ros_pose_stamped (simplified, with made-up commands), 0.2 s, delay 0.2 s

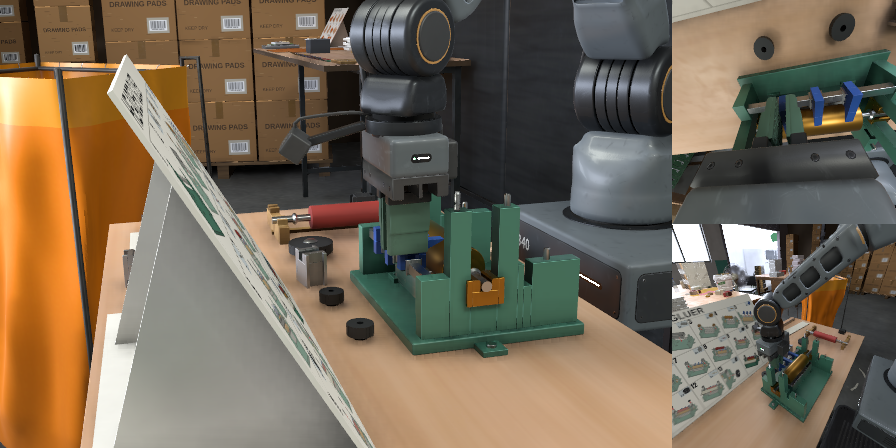R 444 226 89, -1 -2 -100, 1 -100 2, 9. Base. Camera 675 927 297, -22 -94 -25, -97 23 -3
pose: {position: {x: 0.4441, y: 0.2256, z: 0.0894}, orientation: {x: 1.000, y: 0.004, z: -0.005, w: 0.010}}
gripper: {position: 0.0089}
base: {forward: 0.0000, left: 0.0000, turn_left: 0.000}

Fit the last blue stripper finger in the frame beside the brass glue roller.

pose: {position: {x: 0.4438, y: 0.2252, z: 0.0827}, orientation: {x: 1.000, y: 0.004, z: -0.005, w: 0.010}}
gripper: {position: 0.0000}
